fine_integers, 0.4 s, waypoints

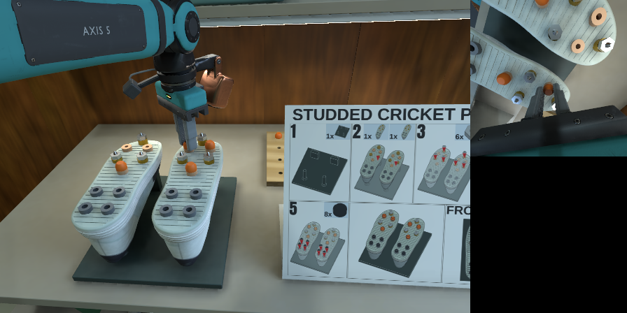R 468 -270 162, 1 -1 -100, 89 46 0, 20. Base. Camera -83 -265 478, 82 -15 -55, -21 -98 -5
46845,-27021,16206,16282,26774,-16,1964,0,0,0

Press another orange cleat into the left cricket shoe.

46832,-27056,16381,16332,26850,50,1363,13,7,0
